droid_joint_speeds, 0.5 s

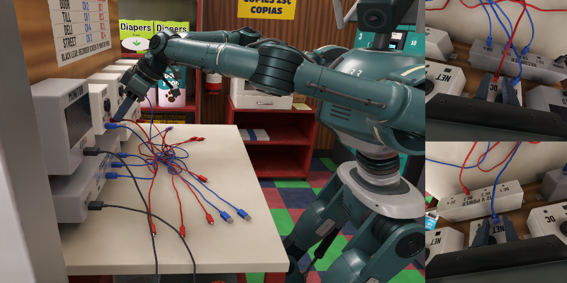R joints 109 35 -108 67 -93 60 -145, 694 -261 210, 58 -1 -82, 1 100 0, 29. L joints 104 0 -101 47 -98 68 -129, 692 4 212, 57 -1 -82, 0 100 0, 26. Torso joints 401. Base. Camera 509 766 456, -8 -92 -38, -100 7 4

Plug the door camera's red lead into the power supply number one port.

[0.29, 0.10, -0.16, 0.39, -0.15, 0.30, 0.73, 0.77, 0.22, 0.25, -0.04, 0.54, -0.04, 0.26, 0.55, 0.77, 0.000, 0.000, 0.000, 0.000]
